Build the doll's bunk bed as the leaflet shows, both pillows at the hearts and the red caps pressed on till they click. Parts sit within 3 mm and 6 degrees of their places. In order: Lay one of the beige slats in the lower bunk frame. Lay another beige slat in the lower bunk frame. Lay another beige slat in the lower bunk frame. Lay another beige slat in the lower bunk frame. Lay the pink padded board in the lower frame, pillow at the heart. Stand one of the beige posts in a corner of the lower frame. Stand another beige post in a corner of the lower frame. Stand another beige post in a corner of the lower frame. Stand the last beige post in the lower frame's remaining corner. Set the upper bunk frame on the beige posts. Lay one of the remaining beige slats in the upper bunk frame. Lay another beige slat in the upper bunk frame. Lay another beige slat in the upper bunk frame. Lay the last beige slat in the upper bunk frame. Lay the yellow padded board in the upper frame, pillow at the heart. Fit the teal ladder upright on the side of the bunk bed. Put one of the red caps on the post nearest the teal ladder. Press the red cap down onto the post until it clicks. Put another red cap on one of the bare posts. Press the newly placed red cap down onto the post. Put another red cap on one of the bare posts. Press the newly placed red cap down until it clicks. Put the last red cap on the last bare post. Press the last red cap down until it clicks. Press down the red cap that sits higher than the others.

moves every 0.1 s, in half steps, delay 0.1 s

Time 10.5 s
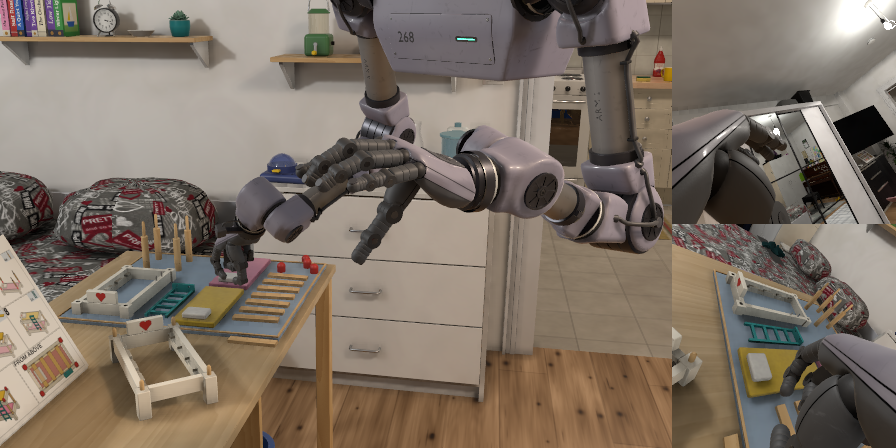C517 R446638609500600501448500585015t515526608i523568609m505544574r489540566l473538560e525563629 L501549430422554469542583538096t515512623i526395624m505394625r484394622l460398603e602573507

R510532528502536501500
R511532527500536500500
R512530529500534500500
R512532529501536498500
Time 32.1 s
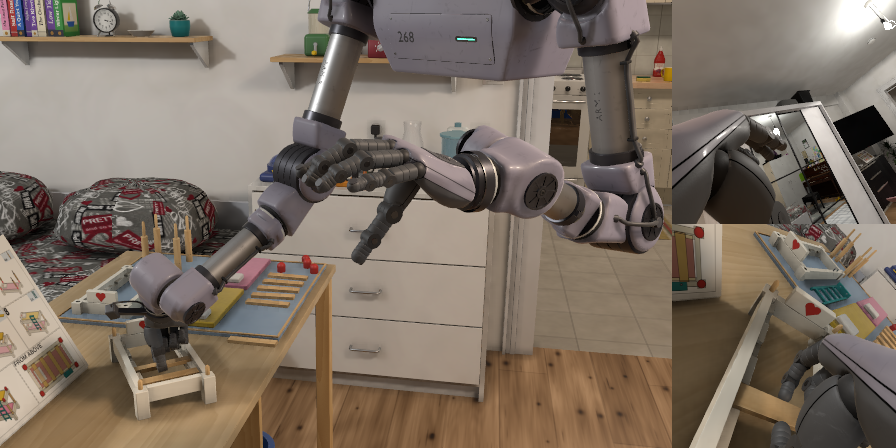C517 R418660560506599491477510597010t515528608i522561610m505544564r488542558l472539552e486570571 L501549430422554469542583538096t515512623i526395624m505394625r484394622l460398603e602573507

Rt500496500i501507500m500499505r500499504l500499504
Rt500498500i500505500m500499507r500499505l500498505
Rt500501500m500499507r500498506l500498505
Rm500500505r500499505l500499504
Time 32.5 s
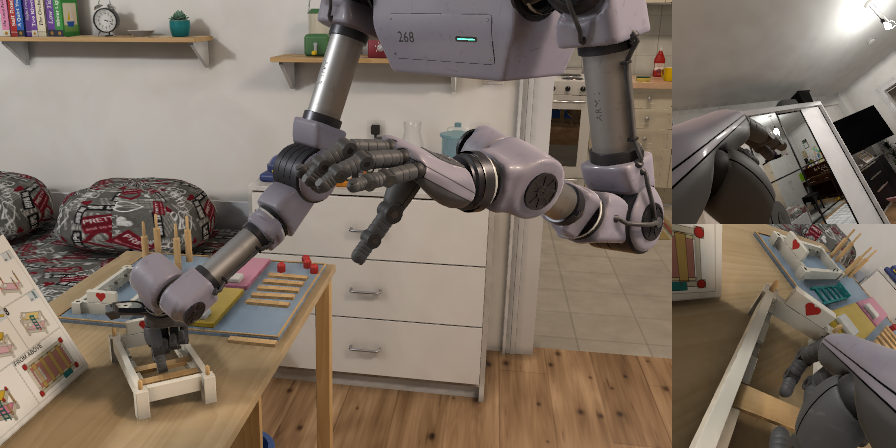C517 R419660560506599491477510597016t515524608i523568610m505543570r489541562l473538556e486570571 L501549430422554469542583538096t515512623i526395624m505394625r484394622l460398603e602573507

hold
hold
R499480502m500500501r500500501l500500501
R501458506
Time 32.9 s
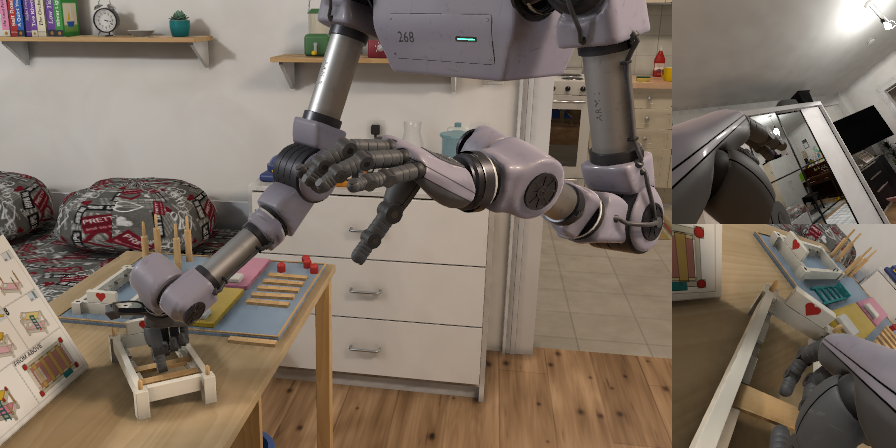C517 R419660560506599491477510597015t515525608i523568610m505543574r489540566l473537559e487570572 L501549430422554469542583538096t515512623i526395624m505394625r484394622l460398603e602573507

R514452533502506501500
R529462565503514499500
R540476592503518499500
R543486601503520499500
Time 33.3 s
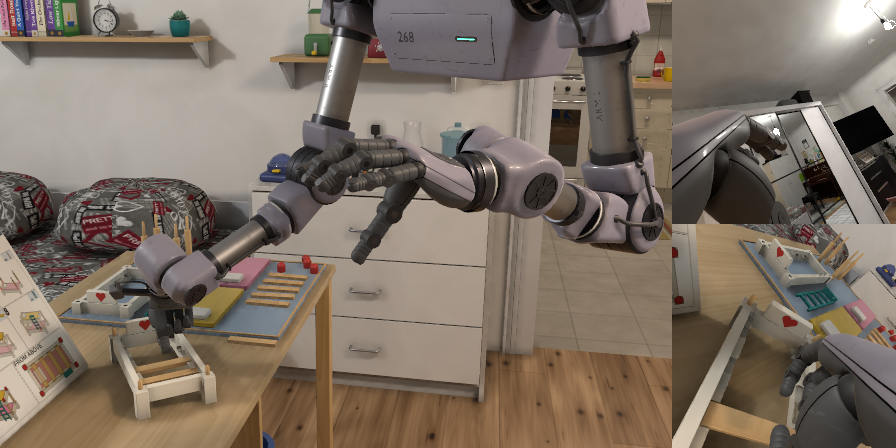C517 R422651569506599492483509598015t515525608i523568610m505543574r489540566l473537559e494574584 L501549430422554469542583538096t515512623i526395624m505394625r484394622l460398603e603573507

R546494600504520501500
R546498600504520501500
R545502602504522501500
R543504598504522501500
